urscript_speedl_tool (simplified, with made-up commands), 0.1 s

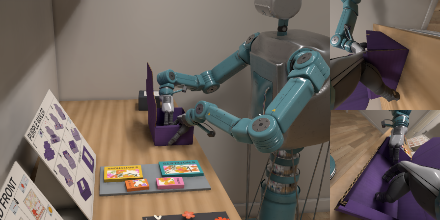R 28 609 1565, 0 100 0, -2 0 -100, 46, tips 15 16 124, 21 77 126, 4 78 126. L 29 598 1425, -69 73 -3, 9 4 -99, 46, tips 15 8 123, 22 -53 125, 5 -53 124. Base. Camera 627, 1 32 95, 100 -2 0

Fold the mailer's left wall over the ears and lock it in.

right: speedl(in_tool([0.000, 0.000, 0.000, 0.00, 0.00, 0.00]), a=5)
right: rq_move(129)
right: set_thumb([0.000, 0.000, 0.000])
right: set_index([-0.006, 0.013, 0.002])
right: set_middle([0.000, 0.000, 0.000])
left: speedl(in_tool([0.008, 0.020, 0.009, -0.24, -0.02, 0.00]), a=5)
left: rq_move(137)
left: set_thumb([0.000, 0.000, 0.000])
left: set_index([0.000, 0.000, 0.000])
left: set_middle([0.000, 0.000, 0.000])
set_base([0.000, 0.000, 0.00])
